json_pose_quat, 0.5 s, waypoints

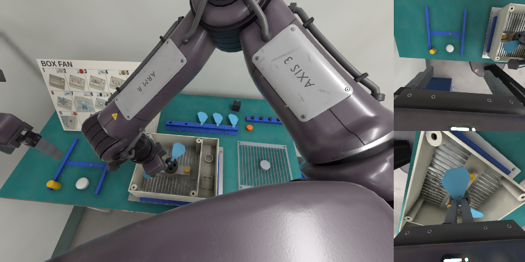R 356 22 108, 5 -24 -97, 98 20 0, 9. L 400 287 298, 0 -1 -100, -42 -91 0, 110. Base. Camera 121 -19 650, 51 -17 -85, -32 -95 0
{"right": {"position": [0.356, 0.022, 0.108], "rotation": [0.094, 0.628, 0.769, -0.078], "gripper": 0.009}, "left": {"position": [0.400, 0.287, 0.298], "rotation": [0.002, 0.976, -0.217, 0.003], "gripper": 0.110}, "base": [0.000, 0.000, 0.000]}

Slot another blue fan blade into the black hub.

{"right": {"position": [0.357, 0.022, 0.098], "rotation": [0.099, 0.631, 0.765, -0.082], "gripper": 0.000}}
